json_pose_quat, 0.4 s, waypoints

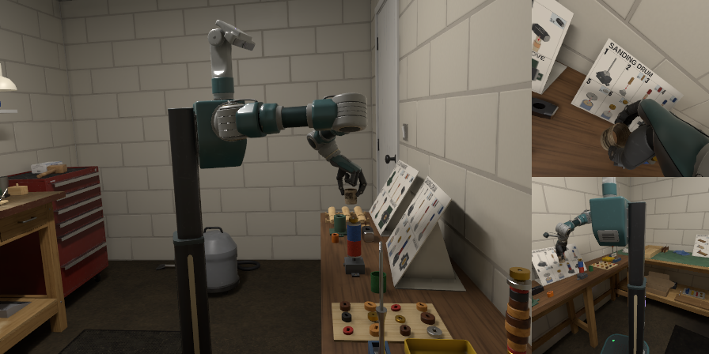R 476 -62 231, 0 2 -100, 83 -55 -1, 36, tips 15 20 124, 24 71 126, 6 72 125, -10 42 57, -22 41 51. Base. Camera -111 -1448 515, 20 97 -14, 98 -21 -5
{"arm": {"position": [0.476, -0.062, 0.231], "rotation": [0.009, -0.881, -0.472, -0.003], "gripper": 0.036, "thumb": [0.015, 0.020, 0.124], "index": [0.024, 0.071, 0.126], "middle": [0.006, 0.072, 0.125], "ring": [-0.010, 0.042, 0.057], "little": [-0.022, 0.041, 0.051]}, "base": [0.000, 0.000, 0.000]}

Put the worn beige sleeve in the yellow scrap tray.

{"arm": {"position": [0.462, -0.158, 0.267], "rotation": [0.007, -0.911, -0.412, -0.003], "gripper": 0.021, "thumb": [0.016, 0.032, 0.122], "index": [0.023, 0.064, 0.124], "middle": [0.006, 0.066, 0.124], "ring": [-0.010, 0.043, 0.056], "little": [-0.021, 0.041, 0.051]}}
